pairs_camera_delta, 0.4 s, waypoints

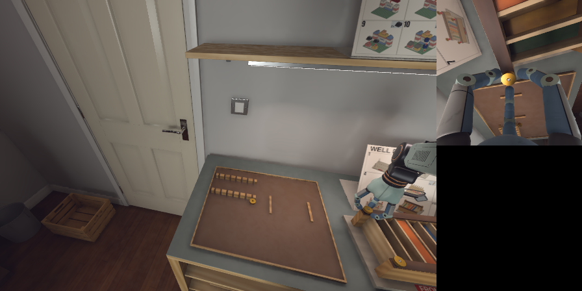R 562 235 653, 0 80 60, -81 35 -47, 34, tips 0 -25 146, 21 12 147, -22 13 147. Base. Camera 1574, 0 -80 -60

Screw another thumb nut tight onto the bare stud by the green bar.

position x=+0 y=+2 z=+1 rotation rx=+0.1 ry=+8.9 rz=+6.6 grip=-25 thumb thumb_x=+0 thumb_y=+11 thumb_z=-4 index index_x=-15 index_y=-9 index_z=-6 middle middle_x=+15 middle_y=-9 middle_z=-6
